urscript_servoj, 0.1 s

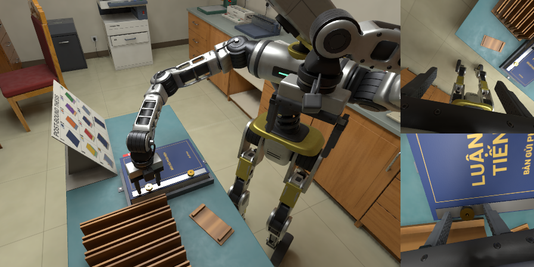R joints 62 41 -73 77 -109 84 144, 509 -259 80, 0 0 -100, -94 35 0, 60. L joints 129 35 -99 100 -56 98 -115, 383 128 433, 0 0 -100, 0 -100 0, 110. Torso joints 477. Base. Camera 802 208 755, -60 -48 -64, -63 77 1
servoj([1.0898, 0.7189, -1.2740, 1.3489, -1.9100, 1.4650, 2.5217]) # right
rq_move(117) # right
servoj([2.2536, 0.6160, -1.7232, 1.7534, -0.9803, 1.7160, -2.0023]) # left
rq_move(0) # left
set_torso([0.477])
set_base([0.000, 0.000, 0.0000])

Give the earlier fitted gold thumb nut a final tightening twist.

servoj([1.1012, 0.7253, -1.2692, 1.3630, -1.9033, 1.4818, 2.5275]) # right
set_base([0.000, 0.000, 0.0001])
